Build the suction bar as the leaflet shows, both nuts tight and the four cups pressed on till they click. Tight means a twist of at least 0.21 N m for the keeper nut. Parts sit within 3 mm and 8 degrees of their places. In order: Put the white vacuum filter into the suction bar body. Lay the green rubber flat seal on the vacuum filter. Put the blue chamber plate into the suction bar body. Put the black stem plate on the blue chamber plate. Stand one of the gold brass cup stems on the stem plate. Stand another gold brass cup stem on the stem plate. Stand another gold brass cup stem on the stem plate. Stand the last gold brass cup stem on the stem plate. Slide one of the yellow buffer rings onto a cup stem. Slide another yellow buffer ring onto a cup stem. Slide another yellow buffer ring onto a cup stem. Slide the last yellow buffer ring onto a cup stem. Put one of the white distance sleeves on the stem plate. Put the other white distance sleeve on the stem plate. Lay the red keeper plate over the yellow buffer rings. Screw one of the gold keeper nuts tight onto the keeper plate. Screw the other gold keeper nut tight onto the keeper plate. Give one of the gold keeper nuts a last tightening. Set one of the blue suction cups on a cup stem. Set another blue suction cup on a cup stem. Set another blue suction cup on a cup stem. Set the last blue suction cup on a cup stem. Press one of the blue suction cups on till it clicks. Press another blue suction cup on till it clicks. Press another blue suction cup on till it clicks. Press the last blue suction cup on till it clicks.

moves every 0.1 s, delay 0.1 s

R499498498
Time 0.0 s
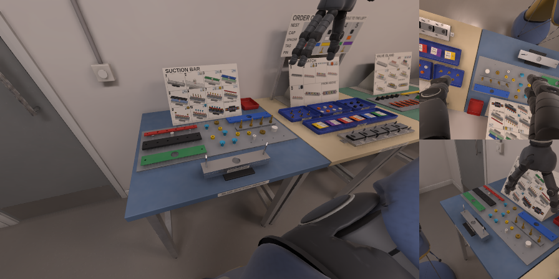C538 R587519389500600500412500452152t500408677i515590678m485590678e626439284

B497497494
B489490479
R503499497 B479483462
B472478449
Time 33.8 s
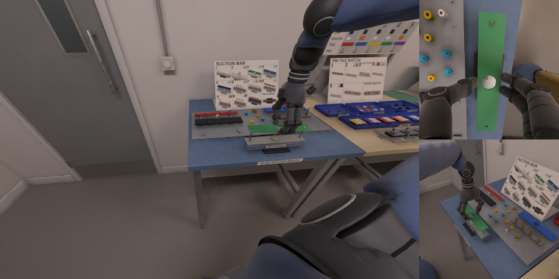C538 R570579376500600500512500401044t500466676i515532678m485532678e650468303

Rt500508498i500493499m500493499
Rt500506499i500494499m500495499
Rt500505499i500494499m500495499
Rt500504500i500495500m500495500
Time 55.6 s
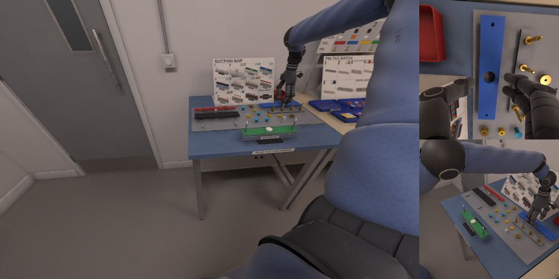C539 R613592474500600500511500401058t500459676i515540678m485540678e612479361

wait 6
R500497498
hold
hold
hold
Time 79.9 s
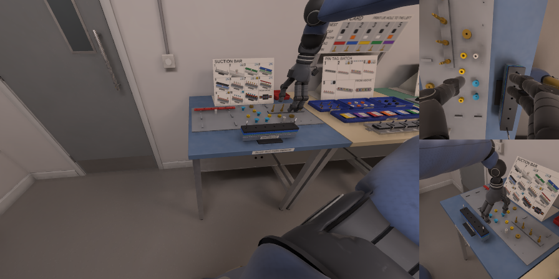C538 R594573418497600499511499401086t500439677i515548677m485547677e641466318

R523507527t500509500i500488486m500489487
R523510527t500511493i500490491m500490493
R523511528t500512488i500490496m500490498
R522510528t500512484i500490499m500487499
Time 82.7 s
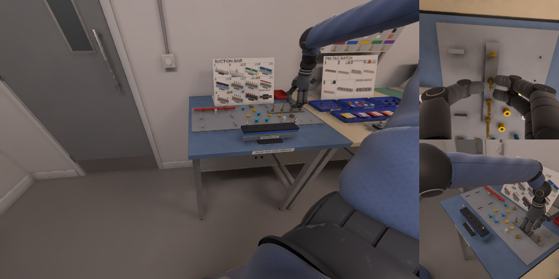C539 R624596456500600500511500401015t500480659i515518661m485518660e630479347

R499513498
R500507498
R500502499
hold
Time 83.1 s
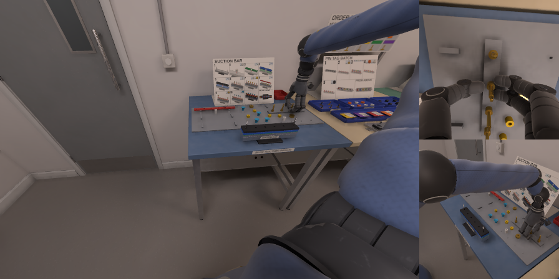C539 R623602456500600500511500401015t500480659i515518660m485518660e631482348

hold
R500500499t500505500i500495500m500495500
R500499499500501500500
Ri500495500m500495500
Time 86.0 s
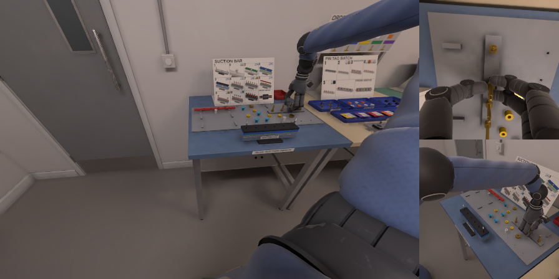C539 R621600456500600500511500401002t500486658i515510660m485510660e631480347

hold
hold
R499497498
R499492497
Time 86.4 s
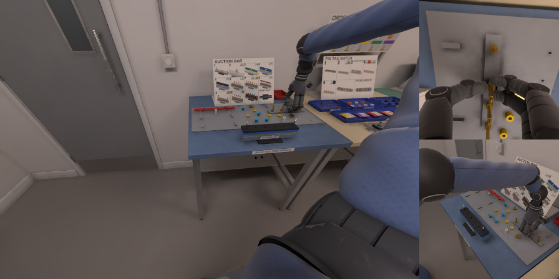C539 R621601456500600500511501401001t500486658i515510659m485510659e631481347

R497484493
R493476488
R487472479
R482473470
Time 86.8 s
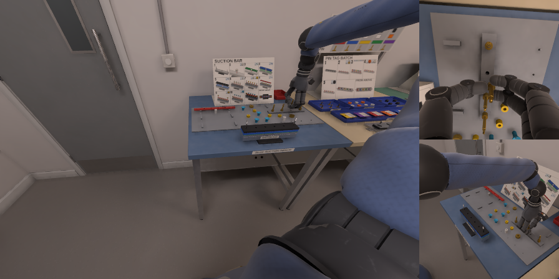C539 R619594452500600501511501401001t500486658i515510660m485510660e631477344

R478477462499500500500
R474482457
R472486455
R472487454
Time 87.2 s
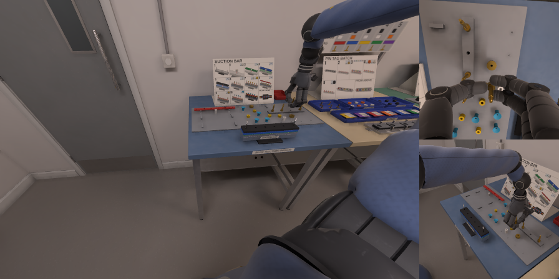C539 R609585436500600501511501401001t500486658i515510660m485510660e637471332

R473488454
R472488454
R472488455
R472488455e505491477
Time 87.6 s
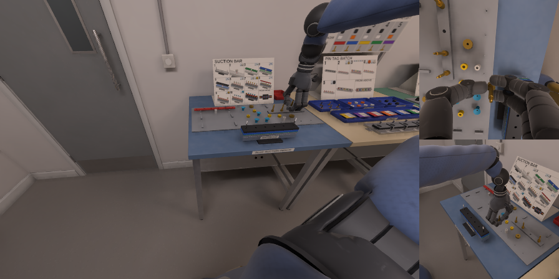C538 R596580415501600501511501401001t500486658i515510660m485510660e644468316

R474493457e498485478
R477500461e500491483
R482511470
R487519479
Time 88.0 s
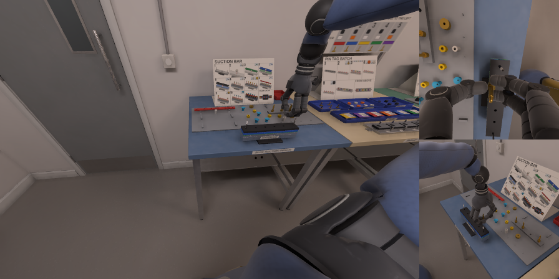C538 R588579400501600501511501401001t500486658i515510660m485510660e644463309

R492519487
R496513493
R498505496
hold
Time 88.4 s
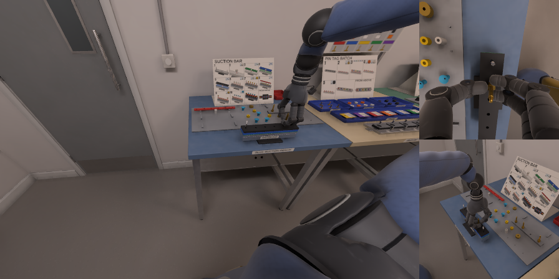C538 R585587395500600500511500401001t500486658i515510660m485510660e647467309

hold
R499498499
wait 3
R500499499
R500501501
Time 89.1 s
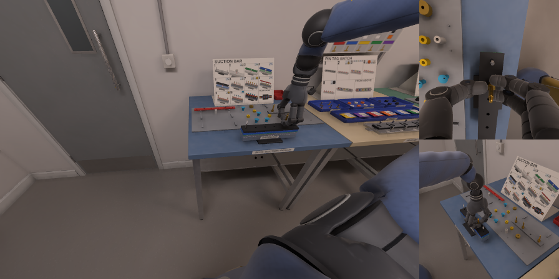C538 R585587395500600500511500401001t500486658i515510660m485510660e647467309

R499502501
R499503500
R499503499
R500503499
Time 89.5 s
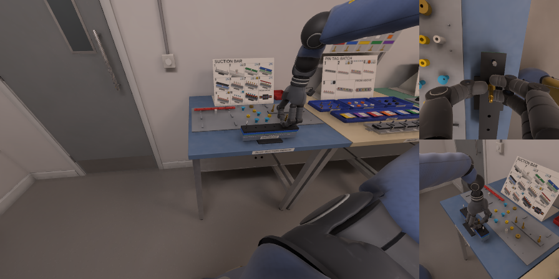C538 R585589396500600500511500401001t500486658i515510660m485510660e647468310

R500503499
R500498499
hold
hold
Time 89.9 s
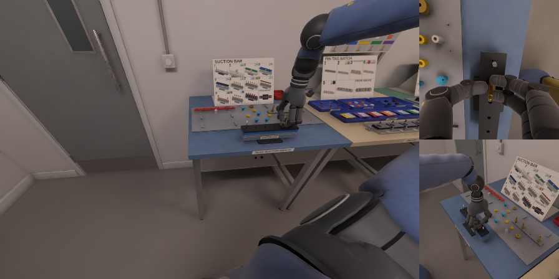C538 R585589396500600500511500401001t500486658i515510660m485510659e647469311

hold
hold
hold
hold
R499499498
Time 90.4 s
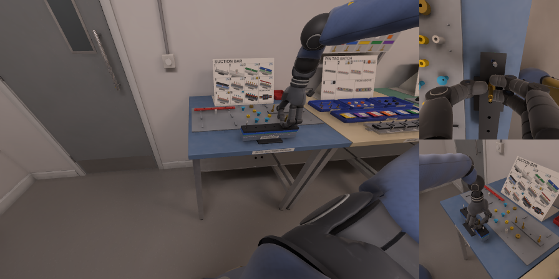C538 R585589396500600500511500401001t500486658i515510660m485510659e647469311

hold
R500500499
R500501499
R499502499
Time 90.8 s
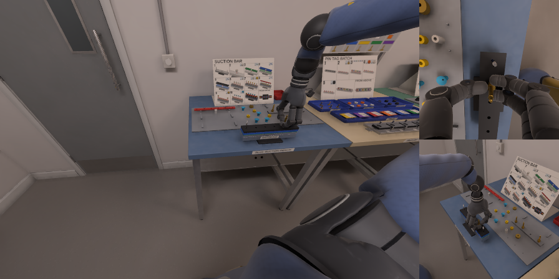C538 R585589396500600500511500401001t500486658i515510660m485510660e648469311

R499502499
R500501499
hold
hold
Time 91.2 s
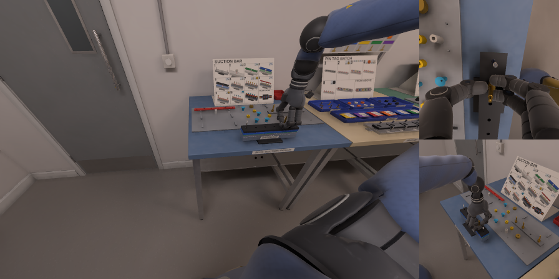C538 R585591396500600500511500401001t500486658i515510660m485510660e648469312

Ri500497499
Rt500500499i500501499m500501499
Rt500495500i500507500m500507500
Rt500492501i500510501m500510501
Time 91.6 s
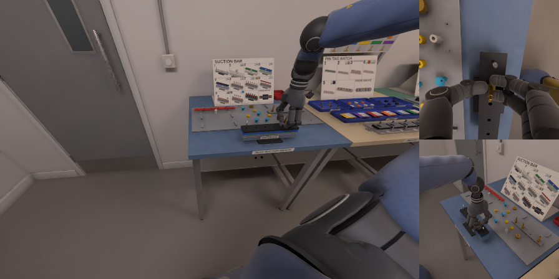C538 R585591396500600500511500401002t500486658i515510660m485510659e648470312

R499497498t500492502i500510501m500510501
R499495498t500494502i500508501m500508501
R499490499t500497500i500503500m500503500
R500484499t500500499m500499500
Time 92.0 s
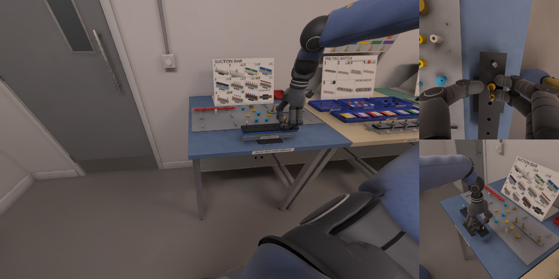C538 R585590396500600500511500401021t500478659i515521660m485521660e648469311

R500476499i500499500
R500470500t500504500i500496500m500496500
R502471505t500503499i500499499m500499499
R505478512t500502500i500497500m500498500
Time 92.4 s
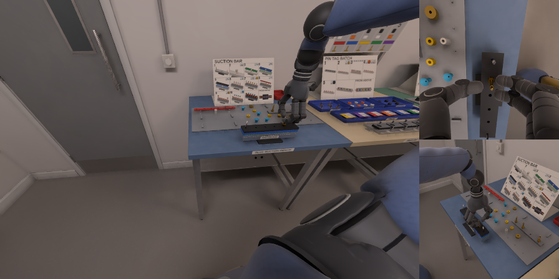C538 R585581396500600500511500401020t500478659i515521660m485520660e646465308

R510489524500499500500i500499499
R514498533500498500500i500498500
R516504540500498499500t500501499m500499499
R518507543501498499500t500501500m500499500
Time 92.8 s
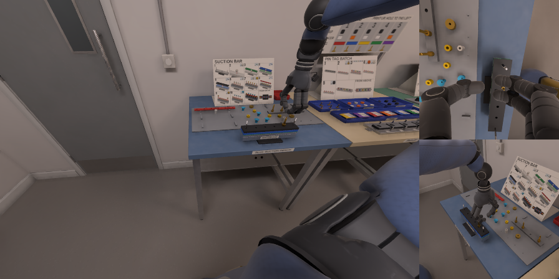C538 R589576406500600500513500401016t500480659i515519660m485518660e641462312

R519508544501498500500m500500501
R519508544501498500500m500500501
R519509545501498499500
R518509544502497499500
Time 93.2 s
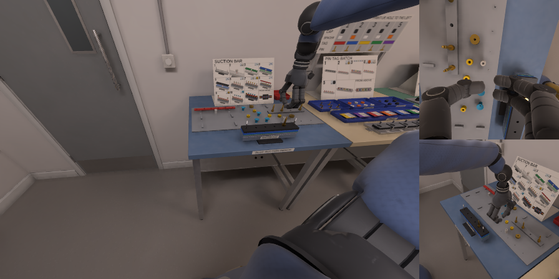C538 R597580426500600499516499401015t500481658i515518660m485518661e635464325

R518508543
R518508541502498500500
R515508535501498500500
R511508527
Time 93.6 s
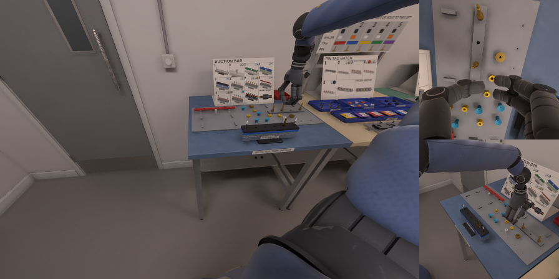C539 R605584445500600499519499402014t500481658i515518660m485518661e627467338

R507508517
R504507508
R501503503
hold
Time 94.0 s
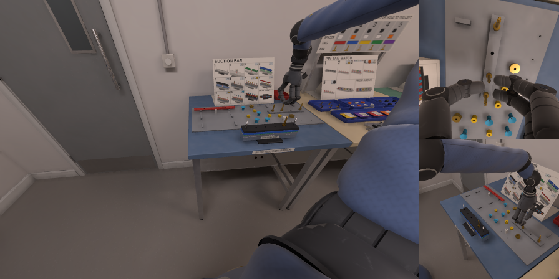C539 R609589454500600499520499402014t500481658i515518660m485518661e623470345

R499498499501499500500
hold
hold
hold
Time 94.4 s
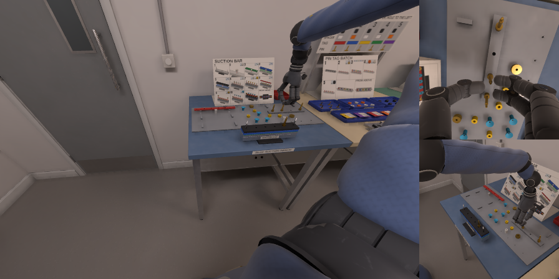C539 R608589454500600500521500402014t500481658i515518660m485518661e623470345

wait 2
R500500499
R500504499
R500510499
R500514498
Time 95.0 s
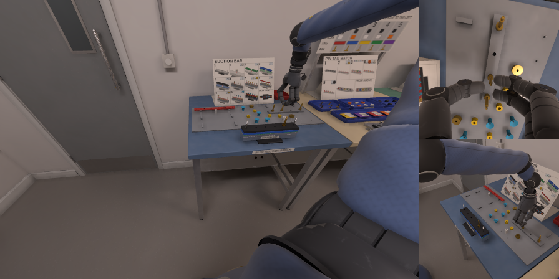C539 R609591455500600500521500402014t500481658i515518660m485518661e623471346

R500518498
R499519498
R499517499
R499513499
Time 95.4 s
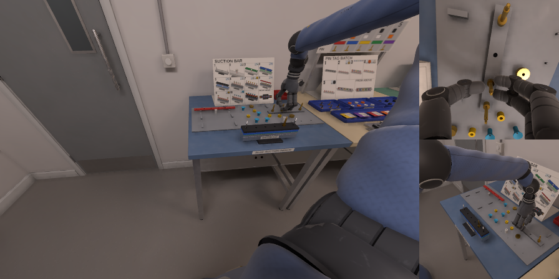C539 R609599454500600500521500402014t500481658i515518660m485518661e625475348

R500506498
R500501498
Rm500501500
hold
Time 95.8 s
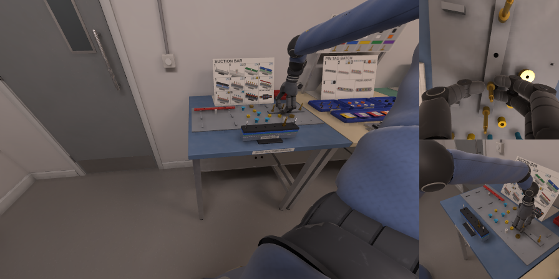C539 R609602455500600500521500402014t500481658i515518660m485517660e626477349

hold
Rt500505500i500495500m500496500
R500500499
Rm500496500
Rt500503501i500496501m500496501
Rt500498501i500496501m500501501
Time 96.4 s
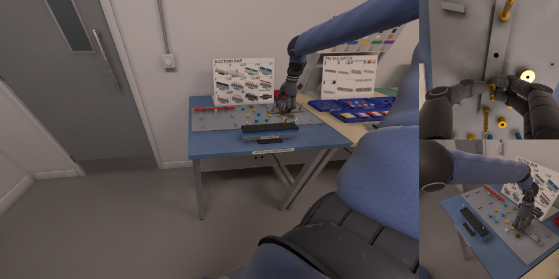C539 R609602455500600500521500402006t500485658i515513659m485514659e626477349

Rt500499500i500501500m500500501
Rt500501499i500500499m500499499
Rt500503498i500499499m500498499
Rt500504498m500497499
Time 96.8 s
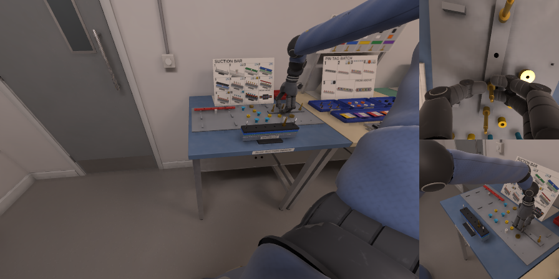C539 R609602455500600500521500402005t500485658i515512659m485514660e626477349

Ri500498499
hold
hold
hold
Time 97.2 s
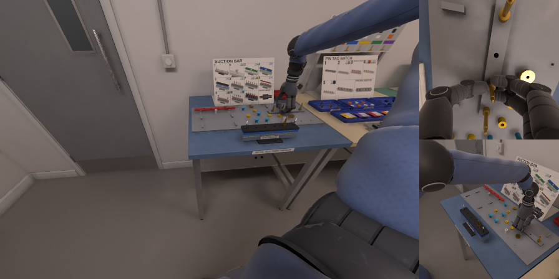C539 R609602455500600500521500402003t500487657i515511659m485513659e626477349

hold
R500497499
R500494499
R499493498t500502499i500499500
R499493498t500501500
hold
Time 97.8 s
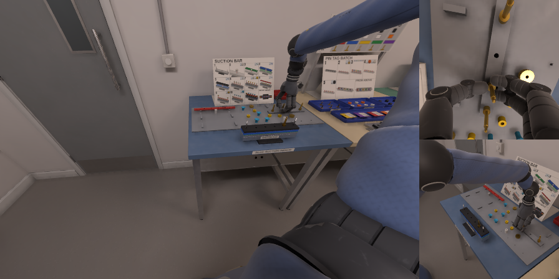C539 R609601454500600500521500402003t500487658i515511659m485513660e626476348

R500496499
Rt500502499
hold
hold
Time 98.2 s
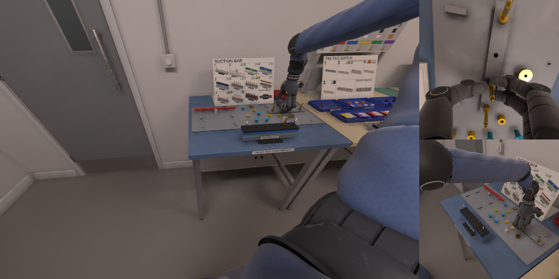C539 R609600455500600500521500402003t500486658i515511659m485513660e626476348

R499495498
R498493498
R495494498
R491498498
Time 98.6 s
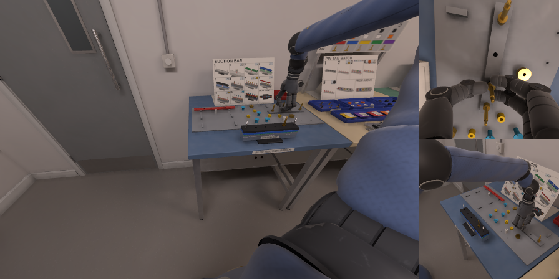C539 R608599454500600500521500402003t500486658i515511659m485513660e625475348

R493504498
R498507499
R500505499
hold
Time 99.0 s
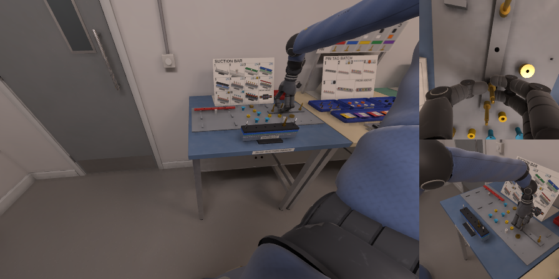C539 R606601454500600500521500402002t500487658i515511659m485512659e625476348

Rt500502499i500499500m500497499
Rt500503499i500498500
R500499499
R500495498
R499491497i500498499
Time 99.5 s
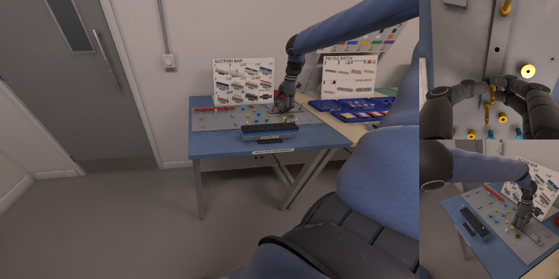C539 R606601454500600500521500402002t500487658i515510659m485512659e625476349

R497484495
R495479490
R490475481500501499500
R485475473500502500500
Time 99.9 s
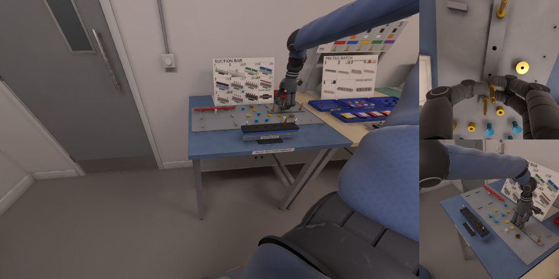C539 R605596452500600500521500402002t500487658i515510659m485512659e625473345

R481476466500502500500
R479479461
R477481458499502500500
R476484457
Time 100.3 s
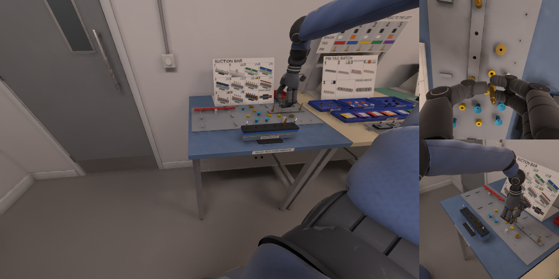C539 R597585436500600501518501402002t500487658i515510659m485512659e631466331

R476485457499502500500
R476485456499502500500
R476485456499502501500
R476486456498502501500
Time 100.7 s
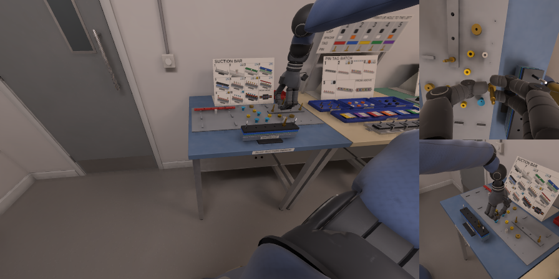C538 R588580420501600501515501401002t500487658i515510659m485512659e636463322

R476489458498502501500
R477494461499502500500
R481503467
R486511474499501501500
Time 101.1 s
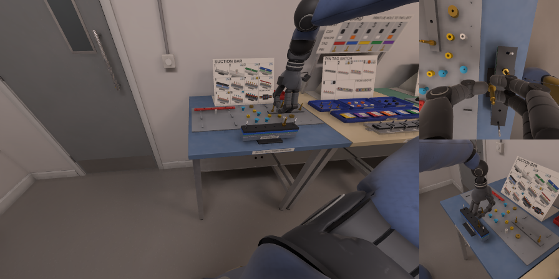C538 R578576403501600501512501401002t500487658i515510659m485512659e640462313

R490520482
R494523490
R497519495499500500500
R498512496
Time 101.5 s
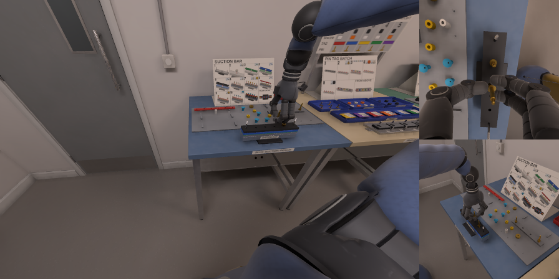C538 R574584395500600501511501401002t500487658i515510659m485512659e644466314

R498504497
R499500498
hold
hold
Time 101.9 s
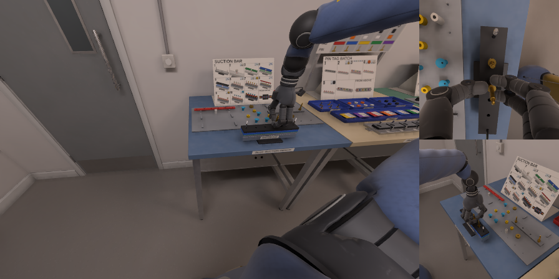C538 R574588394500600500511500401002t500487658i515510659m485512659e644467316

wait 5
R500499499
R500500500
R499501500
R499502500
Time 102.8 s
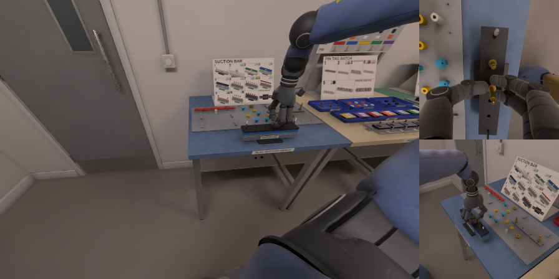C538 R574588395500600500511500401002t500487658i515510659m485512659e644468316

R500503499
R500503499
R499502499
R499498499
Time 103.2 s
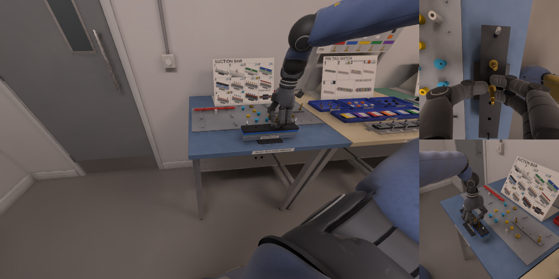C538 R574590395500600500511500401002t500487658i515510659m485512659e644469317

hold
hold
R500499498
hold
